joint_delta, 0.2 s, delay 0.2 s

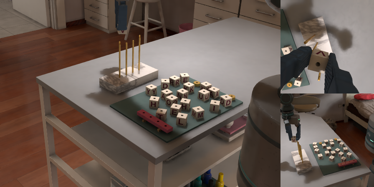R joints -5 63 47 0 70 120, 767 57 221, 1 0 -100, 91 -42 0, 30. Torso joints 220. Base. Camera -387 827 679, 70 -53 -47, -59 -81 2

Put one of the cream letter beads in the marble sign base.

R494458589497453267498 B500500500
